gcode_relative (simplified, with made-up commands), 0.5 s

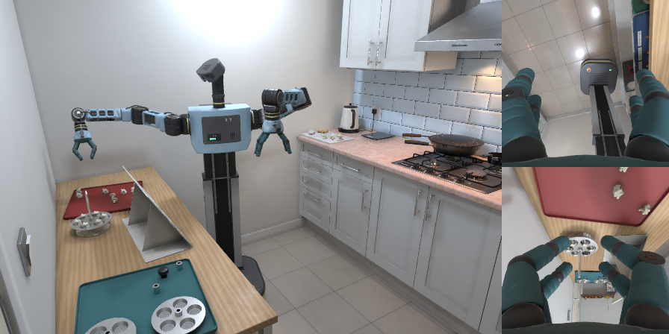R 27 -690 261, 46 12 -88, -27 96 -1, 34, tips 19 -25 131, 19 25 131, -19 25 131, -19 -25 131. L 513 161 357, 0 0 -100, 0 -100 0, 112, tips 19 66 131, 19 -66 131, -19 -66 131, -19 66 131. Base. Camera 1818 -190 760, -93 18 -33, 20 98 -3

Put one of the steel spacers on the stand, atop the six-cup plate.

T1 G91 G1 X-2.0 Y-0.4 Z-0.1 A0.0 B0.0 C0.0 S34.4
T2 G91 G1 X-2.1 Y-0.4 Z1.0 A0.0 B-0.1 C0.0 S111.7
M100 (base) 17.1 5.5 0.0
